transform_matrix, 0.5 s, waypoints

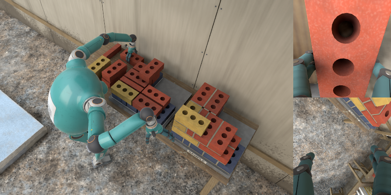R 309 -595 467, 26 -26 -93, 85 -39 35, 126, tips 0 -75 146, 12 74 147, -12 74 147. L 581 467 36, -6 -3 -100, 89 46 -7, 96, tips 0 62 146, 12 -52 146, -12 -52 146. Base. Camera -60 -1108 1704, 28 53 -80, 91 -42 4
right matrix: 0.453 0.852 0.261 0.309 0.884 -0.392 -0.256 -0.595 -0.116 0.346 -0.931 0.467; gripper: 0.126; thumb: 0.000 -0.075 0.146; index: 0.012 0.074 0.147; middle: -0.012 0.074 0.147
left matrix: -0.457 0.888 -0.058 0.581 0.890 0.456 -0.032 0.467 -0.002 -0.066 -0.998 0.036; gripper: 0.096; thumb: 0.000 0.062 0.146; index: 0.012 -0.052 0.146; middle: -0.012 -0.052 0.146
base: 0.000 0.000 0.000

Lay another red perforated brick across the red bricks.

right matrix: 0.453 0.852 0.261 0.308 0.884 -0.392 -0.256 -0.596 -0.116 0.347 -0.931 0.467
left matrix: -0.456 0.888 -0.055 0.580 0.890 0.455 -0.030 0.467 -0.002 -0.063 -0.998 0.048; gripper: 0.082; thumb: 0.000 0.024 0.144; index: 0.012 -0.022 0.144; middle: -0.012 -0.023 0.144
